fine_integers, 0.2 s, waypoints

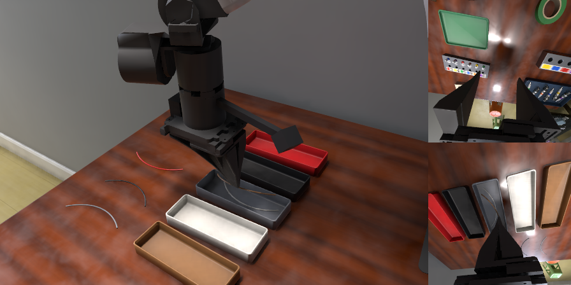R 339 -192 55, 1 -1 -100, 8 100 -1, 0. L 396 296 141, 5 -2 -100, 10 100 -1, 75. Camera 122 161 415, 47 -67 -58, -85 -52 -8
33914,-19237,5477,1189,31241,-195,0,39568,29583,14087,1498,30911,-239,7500

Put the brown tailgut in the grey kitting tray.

33667,-19320,4991,1189,31241,-195,0,39571,29576,14090,1502,30909,-239,7500
